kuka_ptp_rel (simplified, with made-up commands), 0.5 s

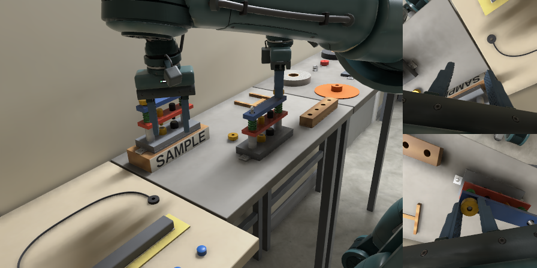R joints 101 25 -106 112 -86 75 -127, 378 -53 132, 1 0 -100, -55 84 0, 27. L joints 116 58 -124 109 -81 75 1, 431 289 152, 0 0 -100, 71 71 0, 51. Torso joints 442. Base. Camera -59 717 456, 61 -65 -45, -75 -66 -7

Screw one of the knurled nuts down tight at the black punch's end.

R: PTP_REL {A1 1.89, A2 -0.62, A3 -1.87, A4 0.00, A5 1.17, A6 -1.60, A7 63.52}
R: GRIP(0.0)
L: PTP_REL {A1 0.09, A2 0.03, A3 0.04, A4 -0.01, A5 0.08, A6 0.10, A7 -0.04}
SET_torso({t1 -0.8})
